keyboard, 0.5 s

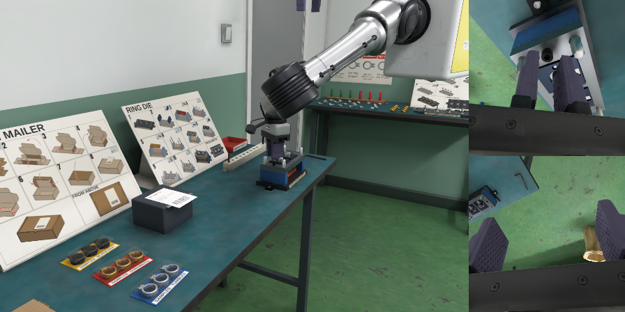R 318 -123 1689, 0 100 0, 73 0 68, 94. L 131 355 1133, 0 100 0, -41 0 91, 19. Base. Camera 1271, 0 31 95, 100 0 0

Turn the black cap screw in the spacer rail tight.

L> f15 q33
